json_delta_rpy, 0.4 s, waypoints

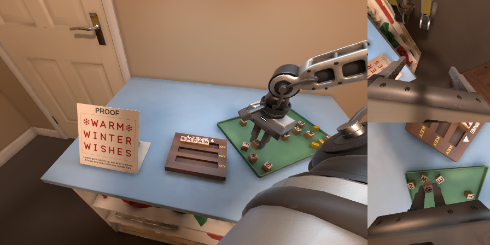R 230 -435 81, 0 0 -100, 99 -12 0, 21. L 283 189 277, 0 0 -100, 0 100 0, 110. Base. Head -37 43. Camera 106 -50 474, 58 -44 -68, -61 -79 0

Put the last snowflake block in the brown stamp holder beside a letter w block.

{"right": {"position": {"x": 83.3, "y": 67.6, "z": -2.8}, "rotation": {"roll": 0.2, "pitch": -0.3, "yaw": -33.8}, "grip": 0.11}, "left": {"position": {"x": 0.1, "y": 0.1, "z": -0.1}}}
